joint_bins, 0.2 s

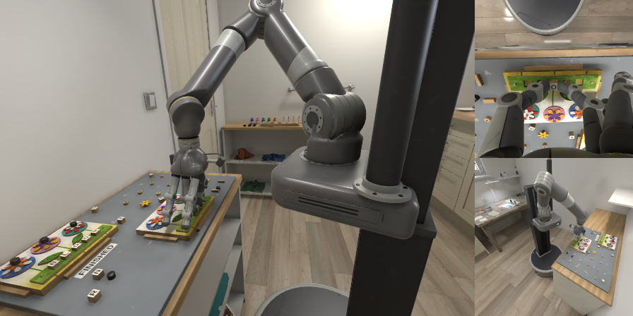R joints 34 40 70 134 -69 52 -44, 393 182 66, -1 3 -100, -28 96 4, 12, tips 0 -20 176, 30 114 166, 0 16 178, -30 110 169. Torso joints 725. Base. Camera -38 593 401, 52 -79 -32, -84 -54 -5

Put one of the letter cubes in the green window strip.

126 129 126 128 127 127 130 0 128 128 128 128 128 128 128 128 128 128 128 128 128 128 128 128
